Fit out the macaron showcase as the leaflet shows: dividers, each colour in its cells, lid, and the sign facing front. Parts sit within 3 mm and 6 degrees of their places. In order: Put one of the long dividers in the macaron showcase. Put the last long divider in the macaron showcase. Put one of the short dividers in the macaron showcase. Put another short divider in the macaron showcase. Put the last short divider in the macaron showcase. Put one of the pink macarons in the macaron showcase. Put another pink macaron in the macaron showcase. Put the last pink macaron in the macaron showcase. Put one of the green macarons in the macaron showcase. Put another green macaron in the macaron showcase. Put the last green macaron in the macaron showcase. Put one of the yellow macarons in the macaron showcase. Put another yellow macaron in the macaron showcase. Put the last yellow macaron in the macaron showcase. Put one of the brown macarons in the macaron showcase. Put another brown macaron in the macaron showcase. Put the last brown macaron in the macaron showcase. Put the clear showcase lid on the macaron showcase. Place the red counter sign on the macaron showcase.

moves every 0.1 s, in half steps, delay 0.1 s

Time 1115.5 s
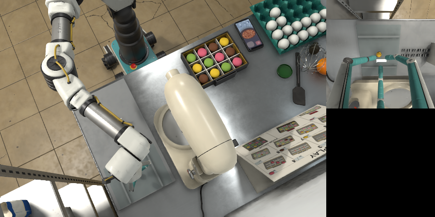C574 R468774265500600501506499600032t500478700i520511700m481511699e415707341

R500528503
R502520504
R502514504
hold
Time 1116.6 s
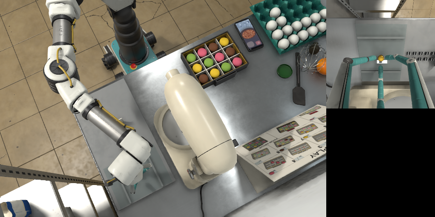C574 R467781264500600500505500600032t500478700i520511700m481511699e414711340

hold
R500496506
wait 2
R500510506e507504501
R502522504
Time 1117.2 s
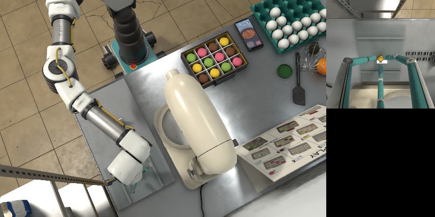C574 R467781264500600500505500600032t500478700i520511700m481511699e414710340

R502530504
R502528504
R500520506
R499512504
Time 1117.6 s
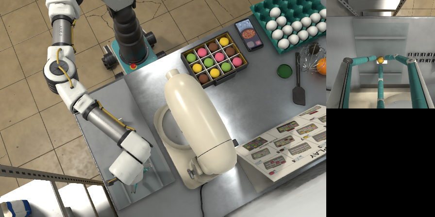C574 R467786264499600500505500600032t500478700i520511700m481511699e413712340

R499506504
hold
hold
hold
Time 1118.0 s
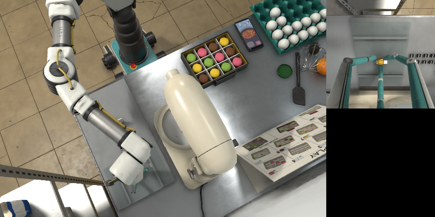C574 R467788264500600500505500600032t500478700i520511700m481511699e413713339

Rt500503500i497498500m502499500
Rt500506500i495497500m504498500
Rt500506500m504498500
Rt500506500i495497500m504498500
Rt500501500m504498500
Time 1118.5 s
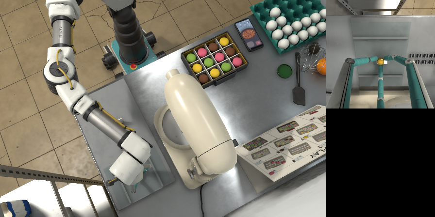C574 R467788264500600500505500600022t500483700i515509700m484509699e413713339

Rt500505498i495497498m504497499
Rt500513495i485491494m513492495
Rt500519493i478487490m520488491
Rt500515495i482489492m517490493
Ri482488492
Rm517490493
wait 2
R502488504
R502480504
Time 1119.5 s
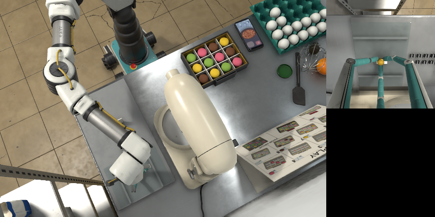C574 R467788264500600500505500600016t500486699i513508699m487508699e413713339

R502466504
R500452506
R499432510t500517494i479486490m520489491
R499420521t500519493i476485489m522487490e495466509
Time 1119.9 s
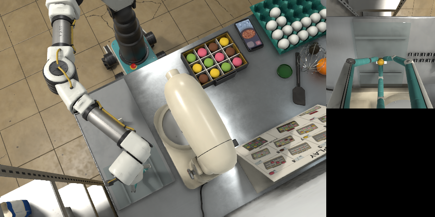C574 R467784264500600500505500600016t500486699i513508699m487508699e413711340

R502424554t500521492i474483487m525485488e459456506
R503440590e425456507
R505462619e404466509
R505478630501500499500e407472512
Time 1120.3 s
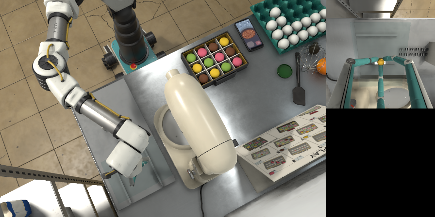C574 R468772271499600499505501600016t500486699i513507699m488508698e406703341

R507490634e418484512
R507494634e431486513
R508494636e442490512
R508494636e452486513
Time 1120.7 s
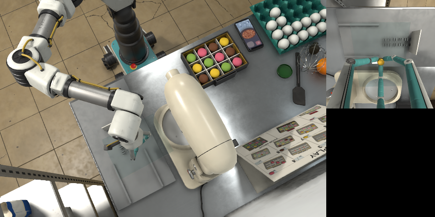C574 R469769293500600499505501600016t500486699i513508699m488508698e390699343

R508492636e462488511
R509492634e468488511
R512494634e479484511
R518494631
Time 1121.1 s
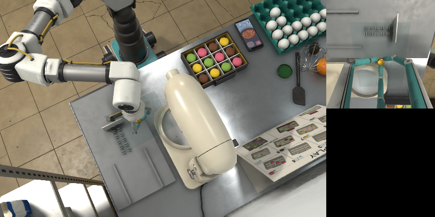C574 R470769317500600499505501600016t500486699i513508699m488508698e382696346

R523492631
R532492630
R544492626e538474503
R558494619e557472501
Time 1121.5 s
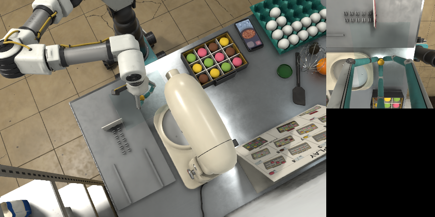C574 R474768340500600499505501600016t500486699i513507699m488508698e382692347

R573494606e578470501
R590492594e595476501
R603492577e609480503
R614494565e619486507
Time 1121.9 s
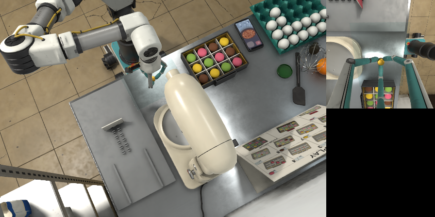C574 R485768359500600500505500600016t500486699i513507699m488508698e396686347

R620494556e622490512
R622494553e622496518
R621494552500500500500e620500524
R621494552t500519493i473482486m525486488e619502531
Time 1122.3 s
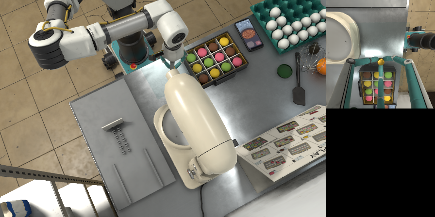C574 R506767369499600500505500600016t500486699i513507699m488508698e418683350

R621492552e618504538
R621492552e615508544
R615494549e605512546
R608496545e598516547
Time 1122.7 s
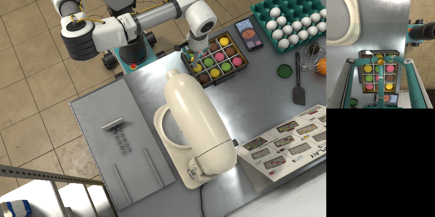C574 R528766378499600500505500600016t500486699i513507699m488508698e440684357

R592500539e581518542
R575506534e567518537
R552516523m524485489
R532524516
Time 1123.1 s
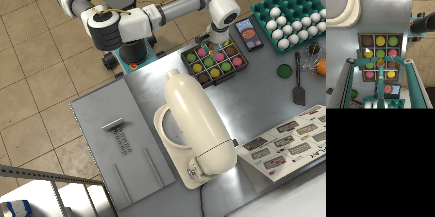C574 R545767384499600500505500600016t500486699i513507699m488508698e456686365

R514526508
R504524504
R500518503
R500514503
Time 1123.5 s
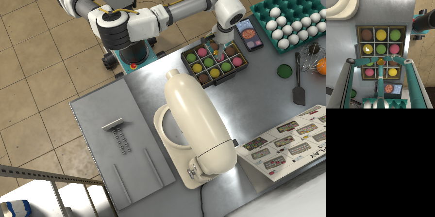C574 R549771386499600500505500600016t500486699i513507699m488508698e460689366

hold
hold
hold
hold
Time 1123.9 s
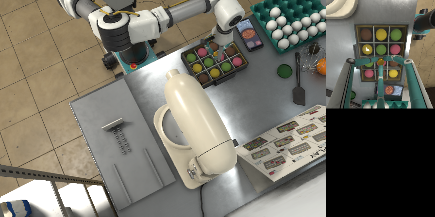C574 R549774386499600500505500600016t500486699i513507699m488508698e460691366

hold
hold
R499498501
hold
R500498500
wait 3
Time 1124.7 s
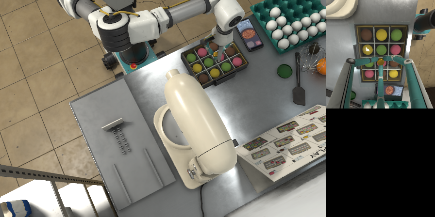C574 R549774386499600500505500600016t500486699i513507699m488508698e460691366

hold
R500502503496502502500
R502506504492506503500
R500510506489506503500
R500510506489504503500
R500510506492502503500i472483486m523484489
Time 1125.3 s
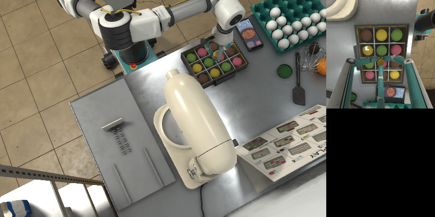C574 R549775386498600496508504600016t500486699i513507699m488508698e462690367

R502510504e512500511
R502510504
R500508503
R500504503t501519493i473483486m524486488
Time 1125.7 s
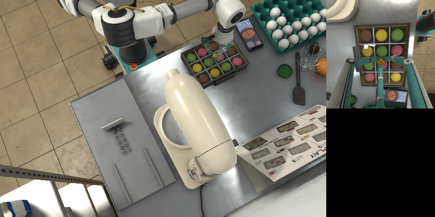C574 R549778386496600493508507599016t500486699i513507699m488507698e463690369

R500502506
R502498510
R502498513
R503498514
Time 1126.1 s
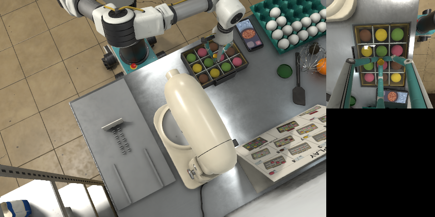C574 R549779386497600493508507599016t500486699i513507699m488507698e464690369

R502500510
R502504504503500500500
R499506501507500498500
R500506500508500497500
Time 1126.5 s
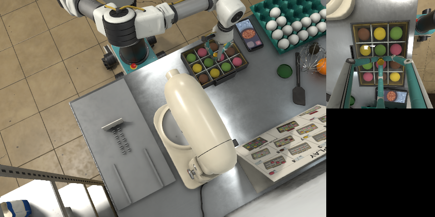C574 R550779388497600493508507599016t500486699i513507699m488507698e464691369

R499506499507500498500
R499506499507500498500
R499504499
R500504497503500500500
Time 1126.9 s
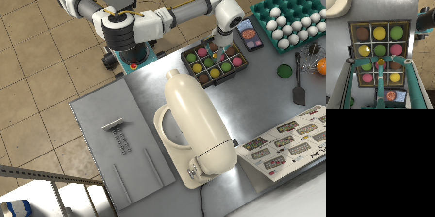C574 R550781387498600498508502600016t500486699i513507699m488507698e463693367

hold
hold
R499500501
hold
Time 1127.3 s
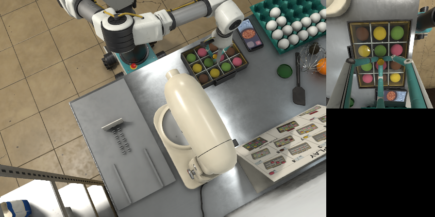C574 R549781387498600499508501600016t500486699i513507699m488507698e463694366

hold
R500502503t501515495i478486489m520489492
Rt500506499i491494497m508496498
Rt500499500i501500500m499500500
Rt500499500i501501500m499500500
Rt500498500i501501500m499500500
Rt500498500i501501500m498501500
Rt500496500i503502500m497502500
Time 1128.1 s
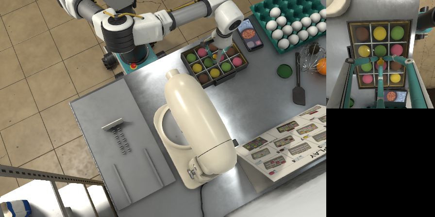C574 R549782387498600499509501600021t500483699i515508699m486508699e463694366

hold
Ri503501500
hold
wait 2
R500488503t500499500i500501500m499501500
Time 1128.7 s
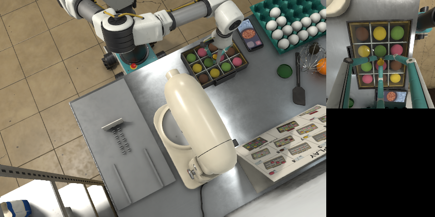C574 R549782387498600499508501600028t500480699i519510699m483510699e463694366

R499478501t500498500m498501501
R499462501i501501500e496484504
R493450499500498500500e489476503
R476438491500496500500e471470493
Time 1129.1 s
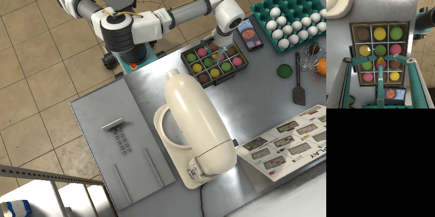C574 R549778387498600499508501600031t500478699i519511699m481511699e462693366

R451436482500494500500e450468478
R420450469500490500500e421470459
R394468459500488500500e397476446
R381486452500486500500e387486442
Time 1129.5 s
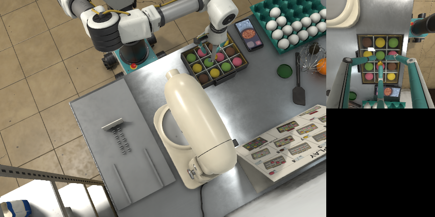C574 R540768383498600499504501600032t500478699i520511699m481511699e454686363

R376494451500486500500e380494444
R375498452501484501500e379500451
R375498452501484501500e378508455
R375498452501482501500e378510464
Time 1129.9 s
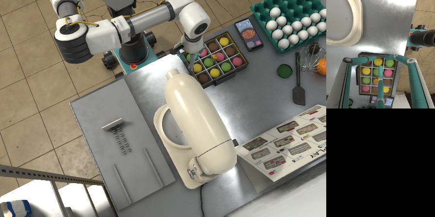C574 R518767374500600499495501600032t500478699i520511699m481511699e432684353

R378498452500482503500e372510471
R378498449499482501500e373516478
R380498447499480501500e371522484
R386498438500480500500e374530489
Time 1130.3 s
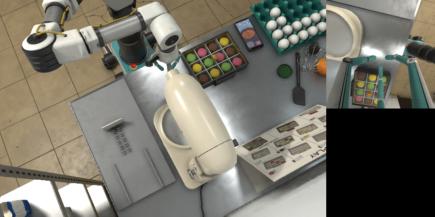C574 R496767364500600499484501599032t500478699i520511699m481511699e409686348

R393498428501480501500e380534495
R399498418501482501500e388538500
R405498412500482503500e397536505
R406498410499482501500e404538509
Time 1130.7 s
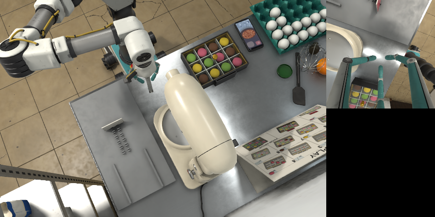C574 R477767351500600500472500596032t500478699i520511699m481511699e387691346

R406498410499484501500e409536513
R405498409499484501500e416540515
R405498409499486501500e420536519
R409498413500486500500e430532520
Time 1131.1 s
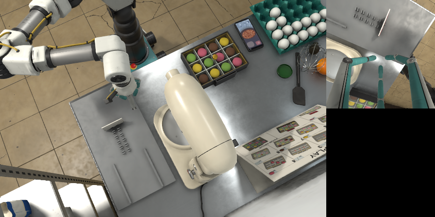C574 R460767334500600500462500593032t500478699i520511699m481511699e371697349

R415500418500488500500
R428504431499490501500
R441512443499492501500
R460520463
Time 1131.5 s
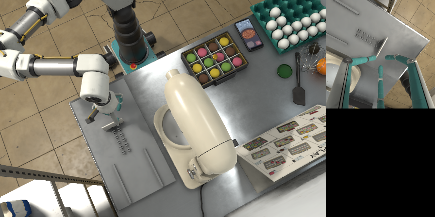C574 R445768320500600501456500590032t500478699i520511699m481511699e360703352

R477528478
R490530493
R497526500
R501518501
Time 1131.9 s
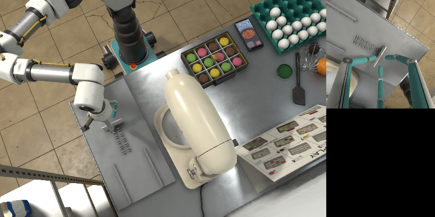C574 R441773315500600501454500589032t500478699i520511699m481511699e357706352

R502512504
R502508504
hold
hold
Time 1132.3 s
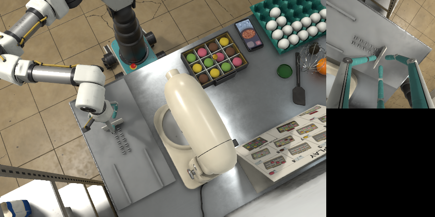C574 R441776315500600500454500589032t500478699i520511699m481511699e357708352

hold
R503508503t500502500i498499500m502499500
R503518503t500504500i496498500m504497500
R500524503t500504500m504497500e496504502
R500524503t500504500i496498500m504497500e497506500
